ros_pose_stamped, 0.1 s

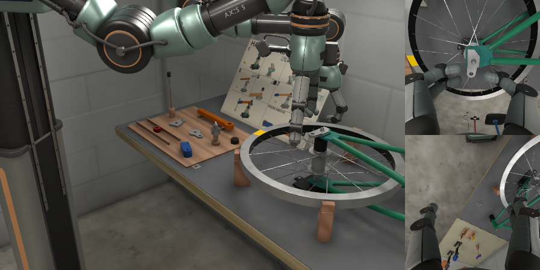R 619 -137 1159, 0 0 -100, 0 100 0, 126, tips 0 -75 146, 12 74 147, -12 74 147. L 637 211 1011, 1 1 -100, 82 -58 1, 35, tips 0 26 130, 12 -25 131, -12 -25 131. Base. Camera 681 -831 1461, -29 85 -44, 95 32 -2
right_pose: {position: {x: 0.6192, y: -0.1367, z: 1.1591}, orientation: {x: -0.001, y: -1.000, z: 0.000, w: 0.001}}
right_gripper: {position: 0.1261}
right_thumb: {thumb_x: 0.0000, thumb_y: -0.0749, thumb_z: 0.1456}
right_index: {index_x: 0.0115, index_y: 0.0736, index_z: 0.1467}
right_middle: {middle_x: -0.0115, middle_y: 0.0736, middle_z: 0.1467}
left_pose: {position: {x: 0.6370, y: 0.2110, z: 1.0112}, orientation: {x: -0.889, y: -0.459, z: -0.006, w: 0.000}}
left_gripper: {position: 0.0346}
left_thumb: {thumb_x: 0.0000, thumb_y: 0.0263, thumb_z: 0.1297}
left_index: {index_x: 0.0115, index_y: -0.0253, index_z: 0.1310}
left_middle: {middle_x: -0.0115, middle_y: -0.0255, middle_z: 0.1309}
base: {forward: 0.0000, left: 0.0000, turn_left: 0.000}

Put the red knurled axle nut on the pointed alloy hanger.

right_pose: {position: {x: 0.6190, y: -0.1367, z: 1.1593}, orientation: {x: -0.001, y: -1.000, z: 0.001, w: 0.001}}
left_pose: {position: {x: 0.6353, y: 0.2119, z: 1.0115}, orientation: {x: -0.888, y: -0.461, z: -0.010, w: 0.000}}
left_gripper: {position: 0.0347}
left_thumb: {thumb_x: 0.0000, thumb_y: 0.0271, thumb_z: 0.1297}
left_index: {index_x: 0.0115, index_y: -0.0254, index_z: 0.1310}
left_middle: {middle_x: -0.0115, middle_y: -0.0262, middle_z: 0.1309}
base: {forward: -0.0001, left: 0.0001, turn_left: 0.000}
